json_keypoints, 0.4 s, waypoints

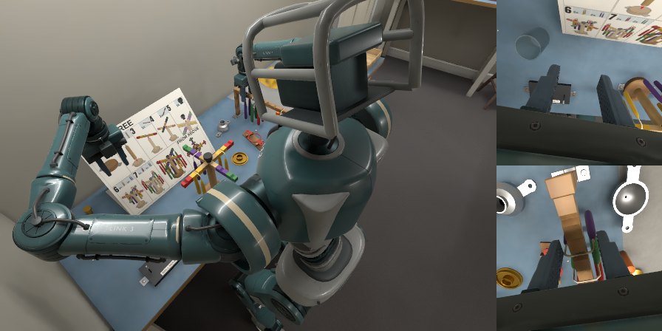R 586 -337 135, 0 0 -100, 12 -99 0, 41. L 500 285 256, 0 -1 -100, 1 -100 1, 46. Base. Camera -150 354 851, 47 -44 -76, -70 -71 -3
{"right": {"points": [586.3, -337.4, 255.3, 582.2, -307.0, 135.3, 589.8, -367.9, 135.3]}, "left": {"points": [499.8, 286.1, 375.7, 500.3, 252.5, 255.9, 499.5, 318.3, 255.5]}, "base": [0.0, 0.0, 0.000]}

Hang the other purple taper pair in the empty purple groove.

{"right": {"points": [586.2, -337.3, 255.4, 582.4, -309.1, 135.4, 589.5, -365.6, 135.4]}, "left": {"points": [500.1, 286.0, 375.6, 500.5, 252.4, 255.8, 499.7, 318.2, 255.4]}, "base": [0.0, -0.2, 0.000]}
